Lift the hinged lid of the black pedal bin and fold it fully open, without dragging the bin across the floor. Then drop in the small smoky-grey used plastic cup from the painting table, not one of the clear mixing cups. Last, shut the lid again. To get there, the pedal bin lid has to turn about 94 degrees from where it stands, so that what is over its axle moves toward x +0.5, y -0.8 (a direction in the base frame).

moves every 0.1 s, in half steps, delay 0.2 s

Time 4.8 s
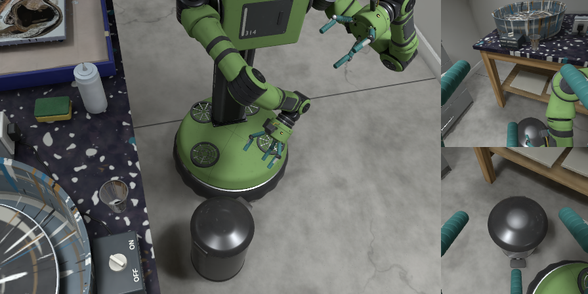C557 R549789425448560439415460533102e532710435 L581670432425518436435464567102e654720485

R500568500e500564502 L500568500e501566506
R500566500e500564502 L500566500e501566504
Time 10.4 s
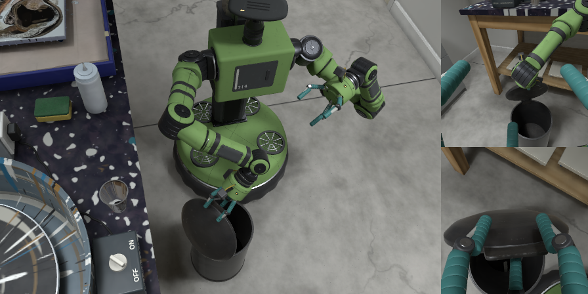C557 R513807384447576463416456530057e482739425 L581732432425518436435464567102e654782485

R439500435507494496500
R456504454
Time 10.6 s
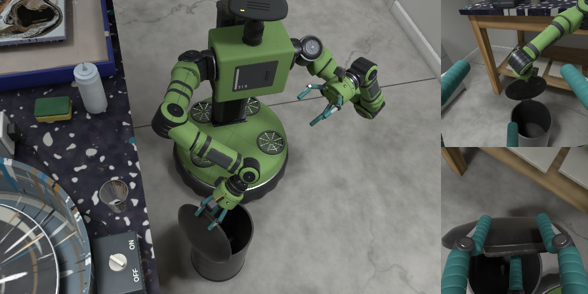C557 R508805378447577465415455528057e477739426 L581732432425518436435464567102e654782485

R474502473
R487502486500498500500
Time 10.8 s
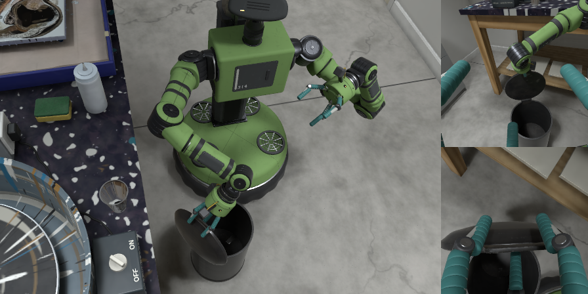C557 R501805371449579466414455524057e474739426 L581732432425518436435464567102e654782485

hold
hold
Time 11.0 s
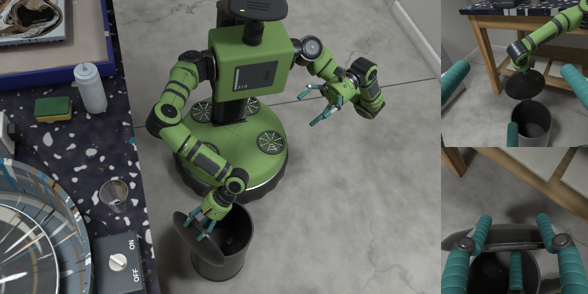C557 R499806369450580467414455524057e473740426 L581732432425518436435464567102e654782485

hold
hold
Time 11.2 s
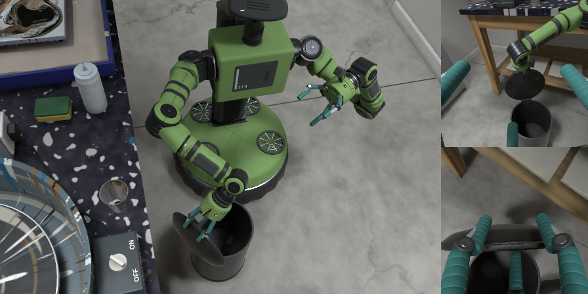C557 R499806369450580466414455523057e473740426 L581732432425518436435464567102e654782485

hold
hold
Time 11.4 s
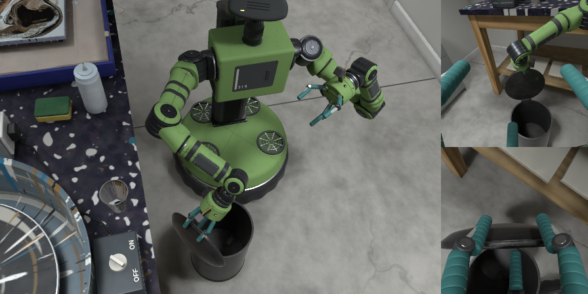C557 R499806369450580466414455523057e473740427 L581732432425518436435464567102e654782485

R502476502500500498540
R503448504500500498540
R502414508506498499540e497458513
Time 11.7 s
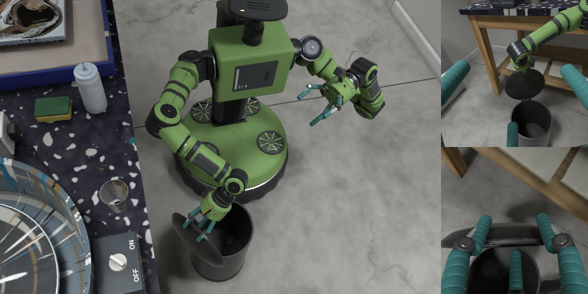C557 R499806369450579466414455523057e473740427 L581732432425518436435464567102e654782485

R494390511514498499531e498446519
R484376510520496500500
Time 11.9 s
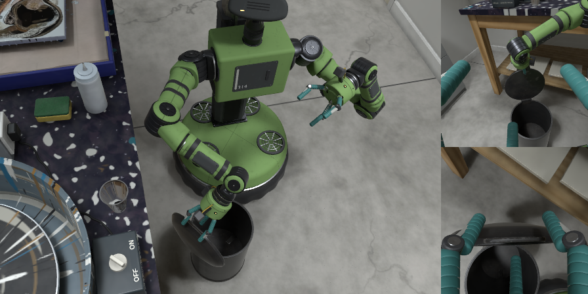C557 R499801369450580466413456523083e472739427 L581732432425518436435464567102e654782485

R475368505523494501500
R471366500519492502500
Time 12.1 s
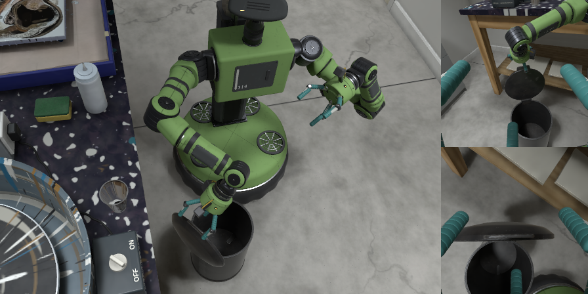C557 R499792370451581469413455521102e472735428 L581732432425518436435464567102e654782485

R470364494513492503500
R473364489505492505500
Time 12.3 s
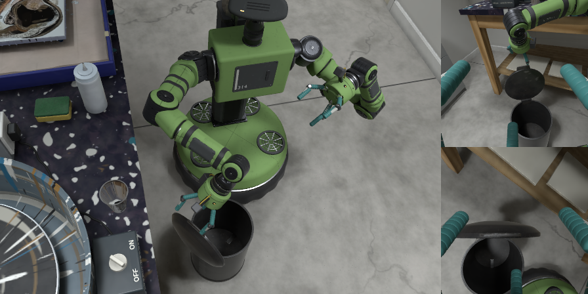C557 R497782370451583473413454516102e471730430 L581732432425518436435464567102e654782484

R477362486497492507500
R480362484491492506500
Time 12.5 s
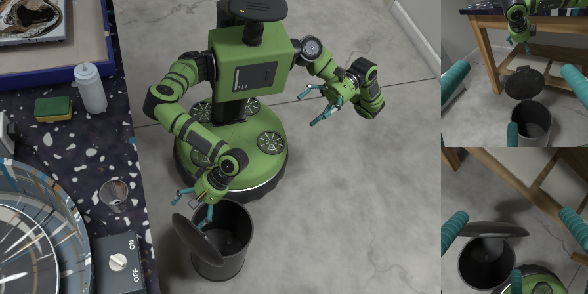C557 R494771370451583475413453513102e471726432 L581732432425518436435464567102e654782484

R478362482487490507500
R473362479485490505500
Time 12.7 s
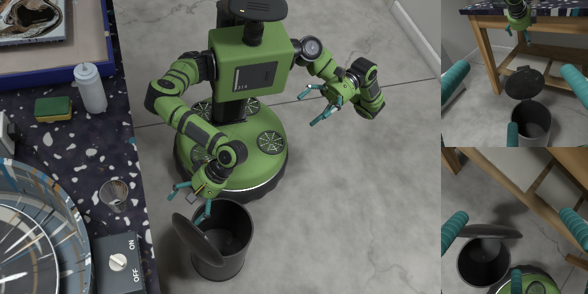C557 R492760369450582473413451511102e472723434 L581732432425518436435464567102e654782484

R469364480483488506500
R459366482480488504500
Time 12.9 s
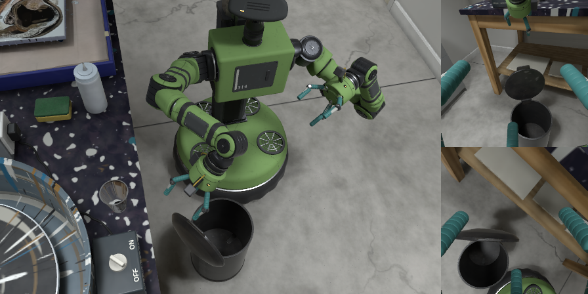C557 R491749367450581469414450510102e474719435 L581732432425518436435464567102e654782484

R450370486480486502500
R436376489480486500500
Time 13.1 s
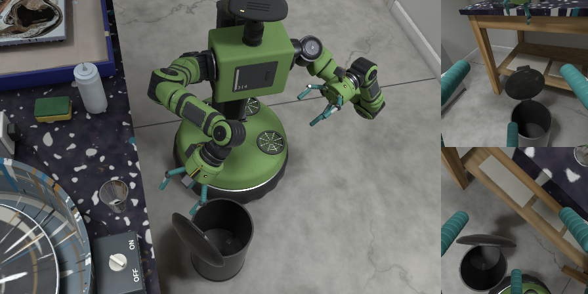C557 R488738365450579464414450510102e475715437 L581732432425518436435464567102e654782484

R425384493484484499500
R412394498487482497500
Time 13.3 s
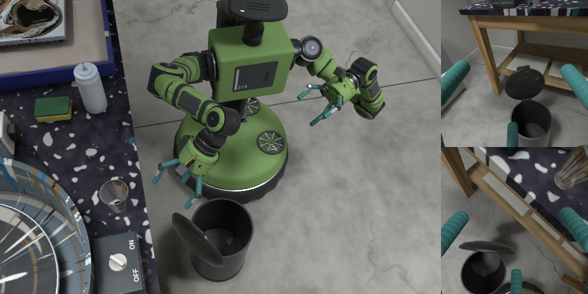C557 R485730364451577459414450509102e475712440 L581732432425518436435464567102e654782484

R402406502491482494500
R399424505494482491500
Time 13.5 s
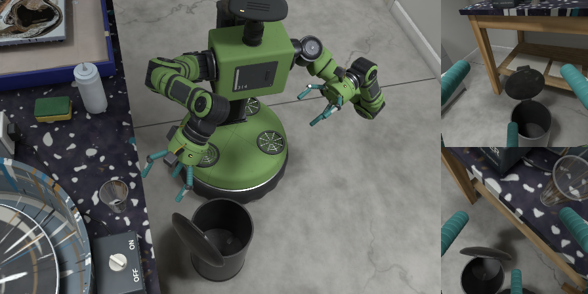C557 R480720364453575453413451508102e473710442 L581732432425518436435464567102e654782484

R405442506500482490500
R421466504502486491500
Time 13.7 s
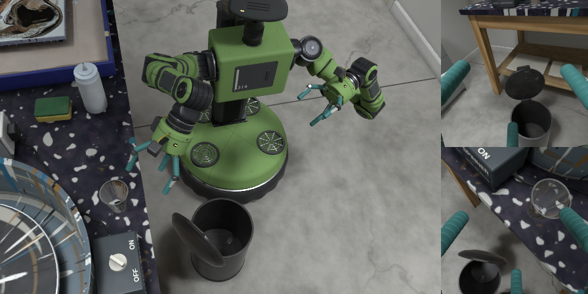C557 R470710364458575448412453504102e471708445 L581732432425518436435464567102e654782484

R442484504502488491500
R465496501
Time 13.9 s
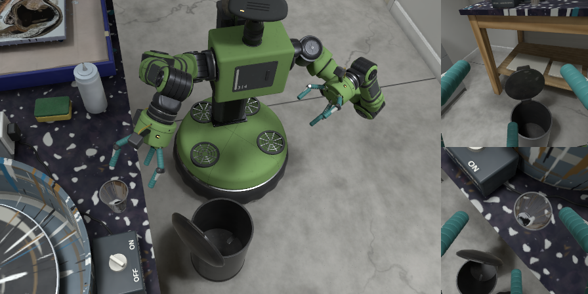C557 R463706364463576446410456499102e469707446 L581732432425518436435464567102e654782484

hold
R494500499
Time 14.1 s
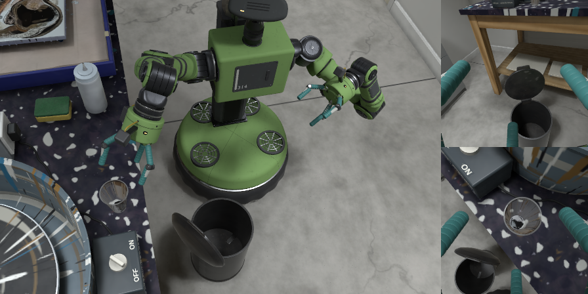C557 R458705364467577446409458496102e468707447 L581732432425518436435464567102e654782484

hold
hold
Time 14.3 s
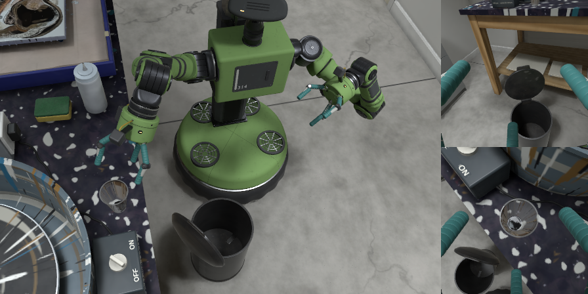C557 R457705364468577445409459495102e468707447 L581732432425518436435464567102e654782484

R487518495502502500500
R475536489504502499500
R468562484507504496500
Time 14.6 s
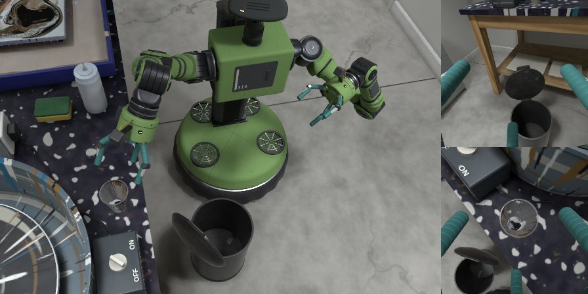C557 R457705364468577445409459495102e467707447 L581732432425518436435464567102e654782484

R470578482507504496500
R476588483507504496500e449534498
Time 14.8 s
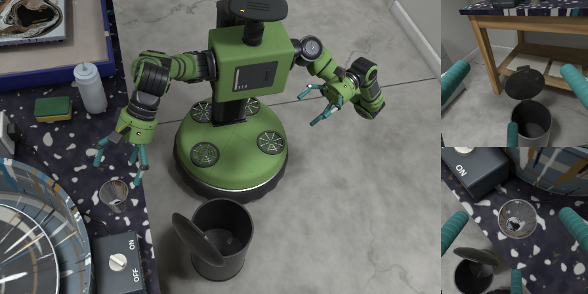C557 R456706364467577446409459496102e466708447 L581732432425518436435464567102e654782484

R480586484507504496500
R485574485505504497500
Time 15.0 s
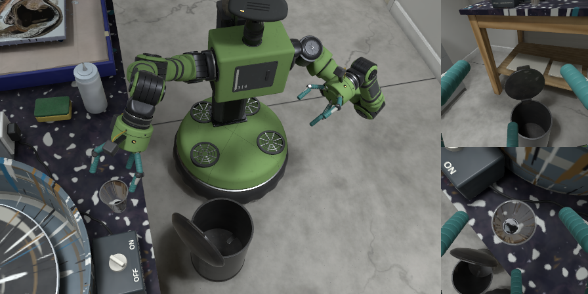C557 R453712362468579448409460496102e463711446 L581732432425518436435464567102e654782484

R489558488
R494536491504502497500
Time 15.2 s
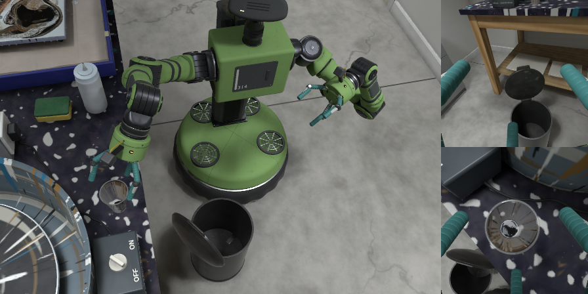C557 R451719361467580450408460496102e459713446 L581732432425518436435464567102e654782484

R497518496
hold
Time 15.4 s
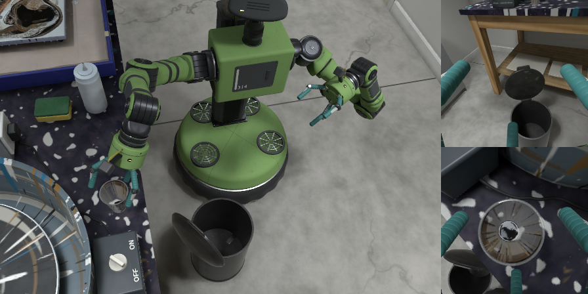C557 R450725360468581452408461496102e457715445 L581732432425518436435464567102e654782484

R502502500500500500485
hold
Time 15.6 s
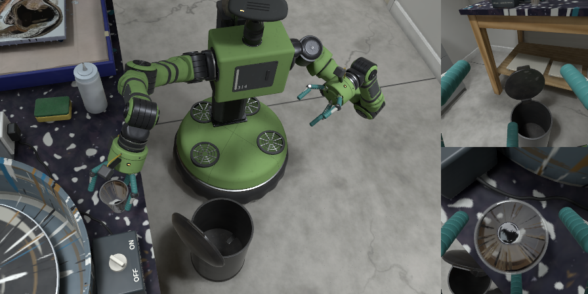C557 R449727359468582452408462497102e456716445 L581732432425518436435464567102e654782484

hold
hold
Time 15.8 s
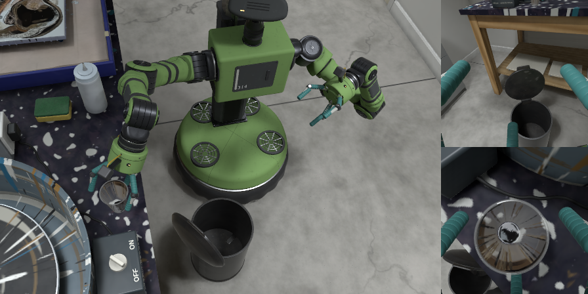C557 R449727359468582453408462497102e456716445 L581732432425518436435464567102e654782484

R500500500500500500480
hold
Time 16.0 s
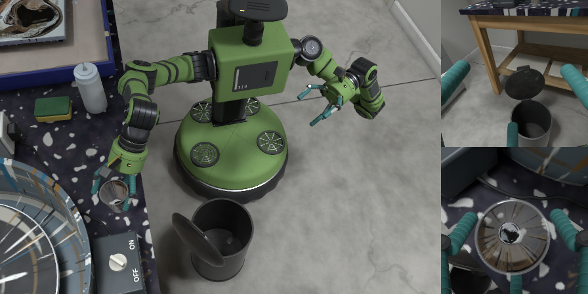C557 R450727359468582452408462497087e456716445 L581732432425518436435464567102e654782484

hold
hold
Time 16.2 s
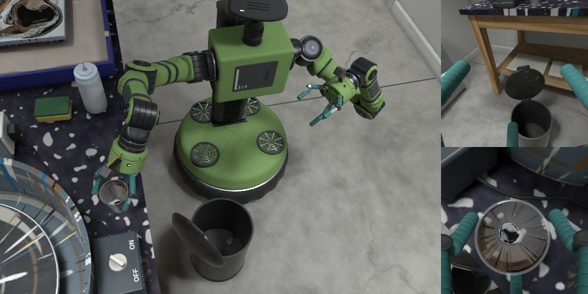C557 R450727359468582452408462497077e456716445 L581732432425518436435464567102e654782484

hold
hold
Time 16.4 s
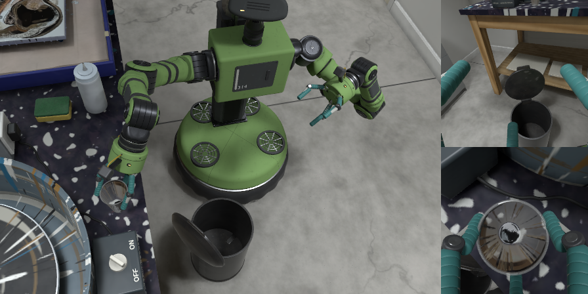C557 R450727359468582452408462497070e456716445 L581732432425518436435464567102e654782484

R505476503499500496500
R516452509496500493500
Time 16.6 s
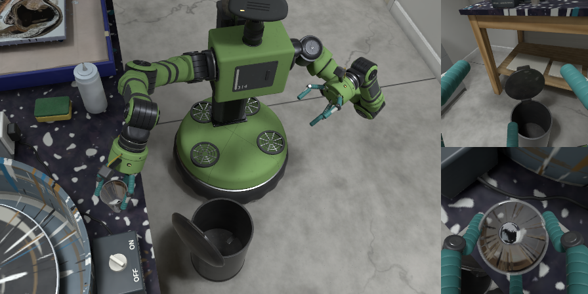C557 R450727359468582452408462497069e456716445 L581732432425518436435464567102e654782484

R545428521491498488500
R577422535489500486500
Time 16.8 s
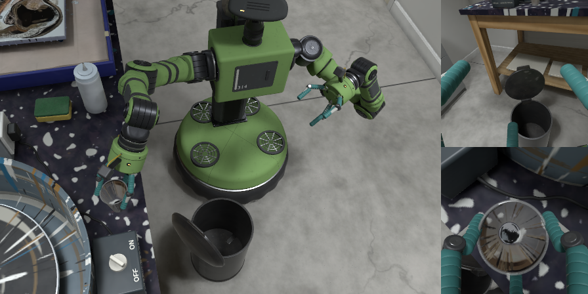C557 R450727359468582452407462497069e456716445 L581732432425518436435464567102e654782484

R604440546489500488500
R619468553492502489500
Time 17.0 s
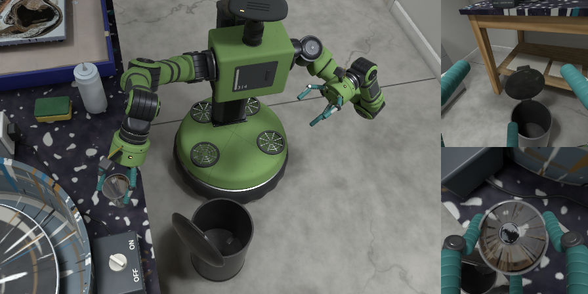C557 R453720361472582450406466497069e459714445 L581732432425518436435464567102e654782484

R626502553492502491500
R626528553492502493500
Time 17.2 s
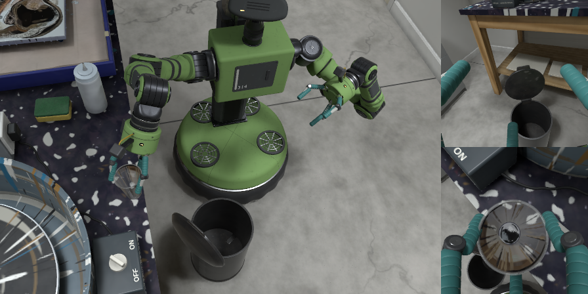C557 R462715365474581448405469499069e460711447 L581732432425518436435464567102e654782484

R621554552493502497500
R617570549494502499500e486506503
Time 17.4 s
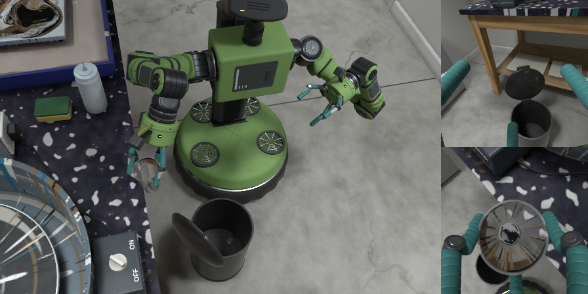C557 R472715369476581446404471500069e459710449 L581732432425518436435464567102e654782484

R612586546494502501500
R603596544496504503500
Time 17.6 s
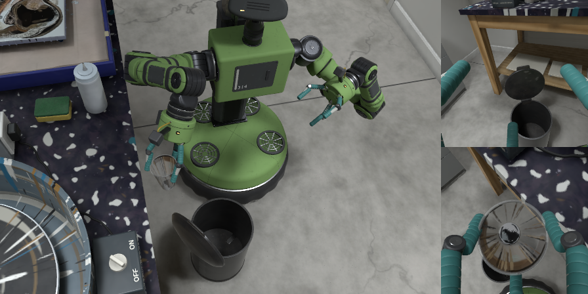C557 R482719373476579444404472501069e457711450 L581732432425518436435464567102e654782484

R596606539497504505500
R589612537497504507500
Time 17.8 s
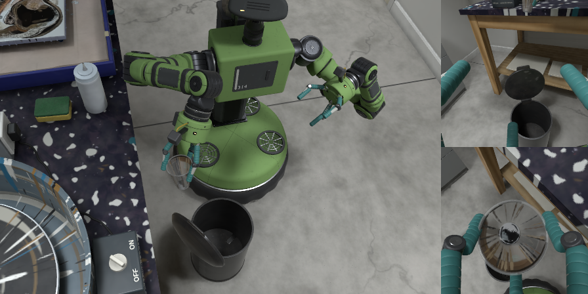C557 R488723376475578443404471502069e456711450 L581732432425518436435464567102e654782484

R585616533498502509500
R578620533500502508500
